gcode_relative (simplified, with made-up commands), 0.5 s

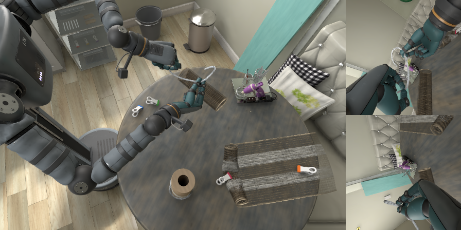R 605 -137 1053, 57 77 30, 62 -16 -77, 0, tips 15 39 125, 26 50 126, 6 50 125, -10 43 56, -22 42 51. L 531 -38 1033, 36 20 -91, -85 46 -23, 0, tips 18 -37 107, 19 -52 108, 7 -45 63, -10 -43 56, -22 -42 51. Camera 413 -503 1595, 12 44 -89, 97 -26 0

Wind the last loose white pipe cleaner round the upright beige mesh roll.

T1 G91 G1 X-19.6 Y15.2 Z-11.7 A-6.9 B4.6 C17.0 S0.0
T2 G91 G1 X-14.3 Y-3.2 Z-5.1 A13.9 B-1.9 C-28.8 S0.0
